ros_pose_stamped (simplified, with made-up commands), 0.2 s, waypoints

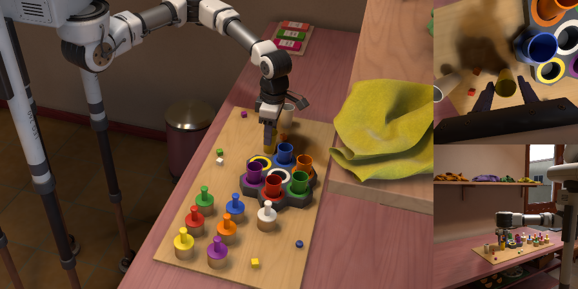R 697 122 68, 0 0 -100, 0 -100 0, 50. Base. Camera 895 -938 888, -25 74 -62, 95 32 0
pose: {position: {x: 0.6968, y: 0.1225, z: 0.0676}, orientation: {x: -1.000, y: -0.001, z: -0.001, w: 0.001}}
gripper: {position: 0.0498}
base: {forward: 0.0000, left: 0.0000, turn_left: 0.000}

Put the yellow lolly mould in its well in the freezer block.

pose: {position: {x: 0.6967, y: 0.1223, z: 0.0653}, orientation: {x: -1.000, y: -0.001, z: -0.002, w: 0.001}}
gripper: {position: 0.0468}
base: {forward: -0.0001, left: 0.0000, turn_left: 0.000}
